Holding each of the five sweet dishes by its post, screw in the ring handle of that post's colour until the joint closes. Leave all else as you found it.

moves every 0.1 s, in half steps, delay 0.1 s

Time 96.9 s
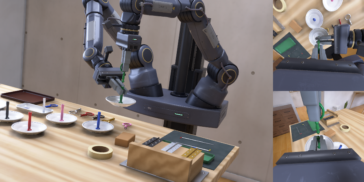C512 R497573577558537427422500438009e454496675 L496554579500600500460500592004e554494633

L504508504
L503508503
L503508500
L503508500
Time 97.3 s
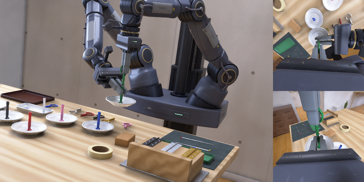C512 R497573577558537427422500438009e454496675 L496556580500600499460500592004e554494633

L503508500
L503506503
L503506500
L504506502500500500500
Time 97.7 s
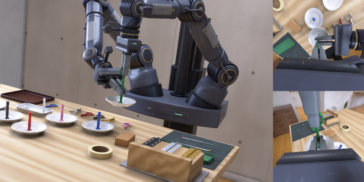C512 R497573577557537427422500438009e454496675 L496558579500600500460500592004e554494633

R503498500 L503498500
hold
hold
R503498503 L503498503
hold
